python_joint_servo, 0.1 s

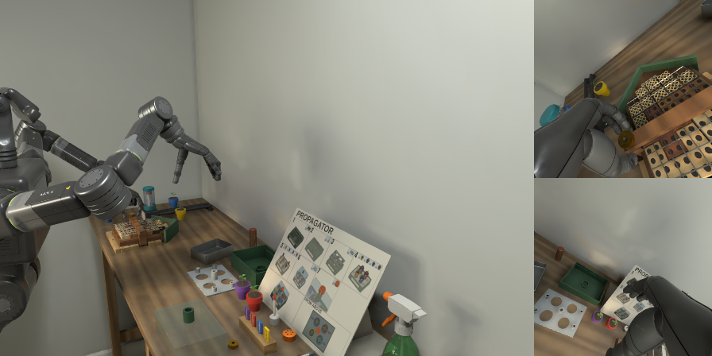R joints 108 34 -70 91 -105 96 -132, 525 -140 383, 0 0 -100, 100 9 0, 96, tips 15 -12 123, 21 106 124, 4 106 125, -13 107 122, -28 104 102. L joints 30 114 -59 123 55 -28 59, 322 500 85, 0 0 -100, -97 -26 0, 36, tips 15 -21 124, 24 -72 125, 6 -72 125, -10 -40 66, -21 -40 59. Torso joints 312. Base. Camera 365 -1448 713, 27 93 -25, 96 -28 -1
right.servo_j([1.885, 0.599, -1.216, 1.585, -1.829, 1.671, -2.301])
right.gripper.move(0.096)
right.move_thumb(0.015, -0.012, 0.123)
right.move_index(0.021, 0.106, 0.124)
right.move_middle(0.004, 0.106, 0.125)
right.move_ring(-0.013, 0.107, 0.122)
right.move_little(-0.028, 0.104, 0.102)
left.servo_j([0.532, 1.993, -1.035, 2.148, 0.965, -0.486, 1.036])
left.gripper.move(0.036)
left.move_thumb(0.015, -0.021, 0.124)
left.move_index(0.024, -0.072, 0.125)
left.move_middle(0.006, -0.072, 0.125)
left.move_ring(-0.010, -0.040, 0.066)
left.move_little(-0.021, -0.040, 0.059)
torso.move(0.312)
base.move(0.000, 0.000, 0.000)

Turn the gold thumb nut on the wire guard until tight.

left.servo_j([0.593, 1.959, -1.052, 2.185, 0.874, -0.642, 1.231])
